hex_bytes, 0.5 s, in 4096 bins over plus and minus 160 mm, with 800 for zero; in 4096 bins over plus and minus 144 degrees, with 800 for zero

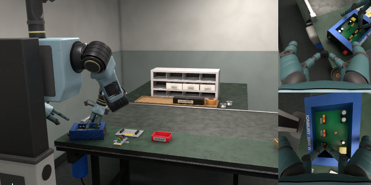R -267 534 1538, -37 92 -13, 1 14 99, 112, tips 19 -92 115, 19 91 116, -19 9 130, -19 -8 129. L -458 491 1560, 49 71 51, 72 0 -69, 112, tips 19 75 127, 19 -75 127, -19 -18 130, -19 18 130. Base. Camera 591, -1 22 98, 100 2 0

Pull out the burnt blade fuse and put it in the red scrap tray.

82F7FB7F37F87AC80B000800800800800800800800800800800800800800800800800800800000800800800800800800800800800800800800800800800
